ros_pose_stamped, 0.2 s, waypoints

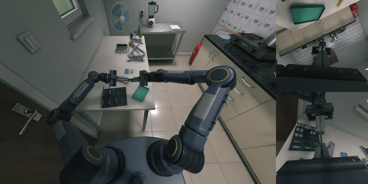R 572 -24 182, 33 84 -42, 86 -8 50, 4. L 561 25 209, 4 -97 -23, 86 -8 50, 2. Camera 48 -8 702, 61 -7 -79, -11 -99 0
right_pose: {position: {x: 0.5723, y: -0.0240, z: 0.1823}, orientation: {x: -0.528, y: -0.658, z: -0.511, w: 0.163}}
right_gripper: {position: 0.0042}
left_pose: {position: {x: 0.5612, y: 0.0247, z: 0.2095}, orientation: {x: 0.674, y: 0.399, z: -0.296, w: 0.547}}
left_gripper: {position: 0.0020}

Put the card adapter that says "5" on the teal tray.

right_pose: {position: {x: 0.5721, y: -0.0243, z: 0.1824}, orientation: {x: -0.527, y: -0.659, z: -0.511, w: 0.164}}
right_gripper: {position: 0.0000}
left_pose: {position: {x: 0.5610, y: 0.0252, z: 0.2097}, orientation: {x: 0.675, y: 0.399, z: -0.295, w: 0.546}}
left_gripper: {position: 0.0187}
